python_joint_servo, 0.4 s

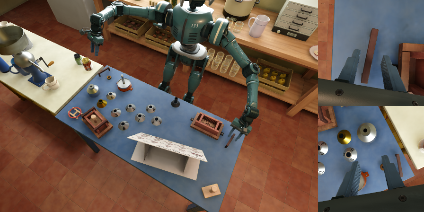R joints 102 68 -85 85 -100 86 33, 540 -465 319, 39 -11 -91, -29 -96 -1, 37. L joints 41 62 -37 58 -100 62 -27, 541 570 71, 44 -8 -90, -18 -98 0, 37. Torso joints 419. Base. Camera 1164 370 1152, -47 -26 -85, -48 88 0
right.servo_j([1.778, 1.195, -1.479, 1.491, -1.741, 1.507, 0.580])
right.gripper.move(0.037)
left.servo_j([0.724, 1.084, -0.646, 1.006, -1.742, 1.079, -0.474])
left.gripper.move(0.037)
torso.move(0.419)
base.move(0.000, 0.000, 0.000)

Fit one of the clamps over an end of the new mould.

left.servo_j([0.728, 1.031, -0.656, 0.925, -1.751, 1.040, -0.521])
